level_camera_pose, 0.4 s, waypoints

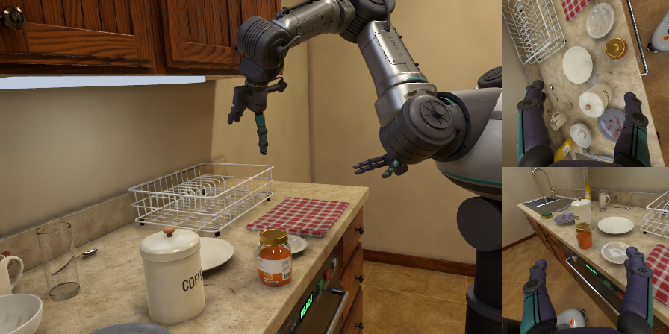R 269 209 860, -88 30 -37, -38 4 93, 83, tips 0 -50 96, 8 49 97, -8 49 97. L -10 81 680, -19 85 49, 51 51 -69, 83, tips 0 50 96, 8 -49 97, -8 -49 97. Camera 408, -1 21 98, 100 6 0
R567552465412530463462504593083t500500500i500500500m500500500 L498520420481585549551551431083t500500500i500500500m500500500

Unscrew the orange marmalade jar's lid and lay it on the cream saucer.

R552565455406521474473501596083 L502538427489595530495530405083
